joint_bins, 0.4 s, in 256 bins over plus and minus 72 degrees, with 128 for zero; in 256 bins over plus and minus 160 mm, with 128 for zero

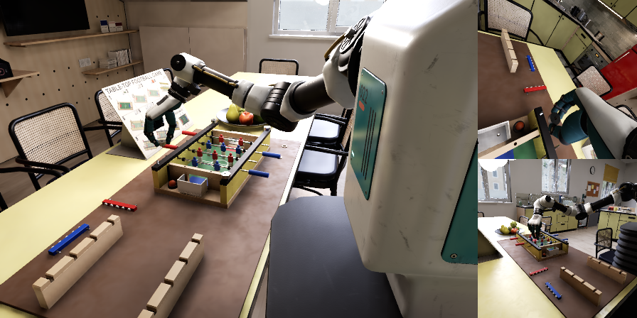R joints 33 53 71 73 -80 -43, 506 -538 917, 1 3 -100, 88 48 2, 16, tips 15 32 124, 23 64 125, 6 61 125, -10 43 56, -22 42 51. Torso joints 335. Base. Camera 166 289 1286, 11 -89 -45, -99 -13 0

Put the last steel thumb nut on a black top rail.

135 119 116 126 122 107 2 128 128 128 128 128 128 128 128 128 128 128 128 128 128 128 128 128 128 128
